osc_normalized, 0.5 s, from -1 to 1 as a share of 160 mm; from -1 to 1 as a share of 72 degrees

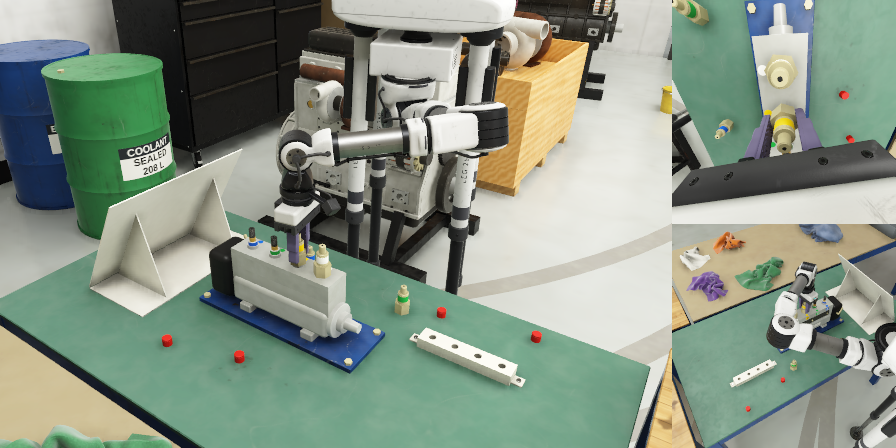R 680 -122 186, 0 0 -100, 99 -11 0, 32. Base. Camera 1612 250 809, -83 -26 -48, -30 95 1

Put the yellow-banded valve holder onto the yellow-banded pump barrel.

[0.000, -0.003, -0.007, 0.000, 0.000, -0.392, 1.00, 0.000, 0.000, 0.000]
